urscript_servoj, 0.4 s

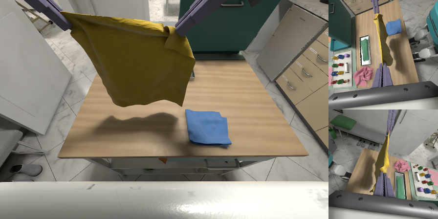R joints 123 45 -96 100 -48 62 -41, 463 -42 1185, 15 67 -73, 98 1 21, 2. L joints 146 52 -120 93 -46 84 -55, 461 224 1198, 19 -38 -91, -98 -1 -20, 2. Torso joints 351. Base. Head 0 55. Camera 142 0 1309, 57 0 -82, 0 -100 0
servoj([2.1389, 0.7896, -1.6799, 1.7434, -0.8402, 1.0846, -0.7160]) # right
rq_move(251) # right
servoj([2.5548, 0.9130, -2.0888, 1.6159, -0.8034, 1.4580, -0.9574]) # left
rq_move(251) # left
set_torso([0.351])
set_base([0.000, 0.000, 0.0000])
set_head([-0.0013, 0.9616])

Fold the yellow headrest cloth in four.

servoj([2.1468, 0.7694, -1.7141, 1.7180, -0.8508, 1.0514, -0.7571]) # right
rq_move(250) # right
servoj([2.5362, 0.9147, -2.0890, 1.6048, -0.8326, 1.4222, -0.9843]) # left
rq_move(255) # left
